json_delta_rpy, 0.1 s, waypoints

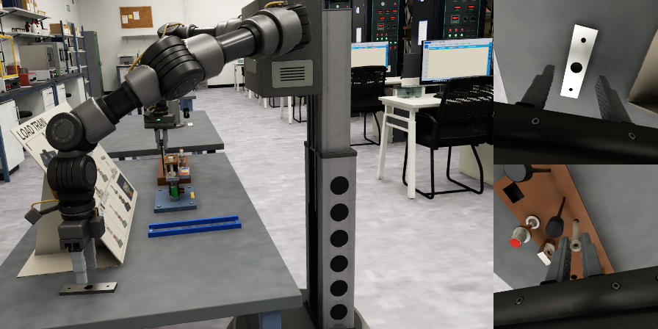R 444 -298 882, 1 0 -100, 98 -22 0, 14. L 577 538 806, 0 1 -100, -11 -99 -1, 55. Base. Camera 351 1436 1242, -13 -96 -25, -99 14 -5

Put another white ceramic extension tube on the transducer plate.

{"right": {"position": {"x": -4.8, "y": 3.9, "z": 29.0}, "rotation": {"roll": -0.1, "pitch": 0.0, "yaw": -1.2}, "grip": 0.00}, "left": {"position": {"x": -0.7, "y": 0.2, "z": 0.0}, "rotation": {"roll": -0.3, "pitch": 0.2, "yaw": -0.1}}, "base": {"forward": -0.1, "left": 0.0, "turn_left": -0.1}}
